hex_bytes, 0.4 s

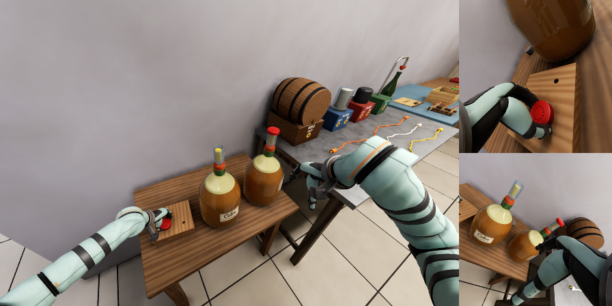R 197 345 277, 0 100 0, -17 0 99, 81, tips 13 -10 103, 18 89 104, 3 90 105. L -260 679 357, 0 100 0, -32 0 -95, 40, tips 13 -12 105, 18 -65 105, 4 -64 105. Base. Camera 1386, 1 63 78, 100 -2 0

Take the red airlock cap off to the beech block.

8008008008008008000008008008008008008008008008008008008008008008007AD7ED90F82980675C817807785818800800800
